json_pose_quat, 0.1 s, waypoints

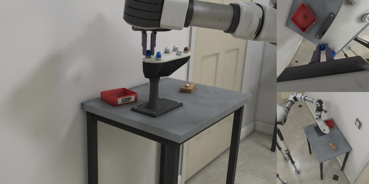R 650 -203 213, 0 -1 -100, -89 -45 0, 16. Base. Camera 369 862 392, 27 -92 -28, -96 -29 3
{"arm": {"position": [0.650, -0.203, 0.213], "rotation": [0.003, 0.852, -0.524, 0.004], "gripper": 0.016}, "base": [0.000, 0.000, 0.000]}

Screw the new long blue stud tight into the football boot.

{"arm": {"position": [0.650, -0.202, 0.214], "rotation": [0.002, 0.852, -0.524, 0.004], "gripper": 0.010}}
